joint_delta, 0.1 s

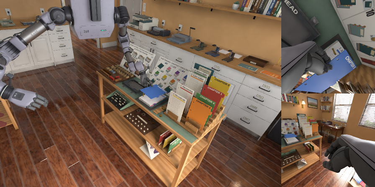R joints 7 60 88 114 -78 -36, 436 -420 315, -20 52 -83, 77 61 20, 14, tips 15 33 124, 22 62 125, 5 61 126, -11 40 66, -27 38 59. L joints -46 21 102 -16 -18 -135, 257 428 91, 96 18 -20, 20 4 98, 0, tips 15 -43 124, 21 -53 125, 5 -52 125, -12 -43 56, -28 -40 51. Torso joints 628. Base. Camera 1236 -388 867, -67 48 -56, 53 84 8

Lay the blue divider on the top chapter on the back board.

R479544456526509467500t500500500i500500500r500500500l500500500 L509493487501504490500t506467482i499517491m500517489r500500500l500501500 B500500500
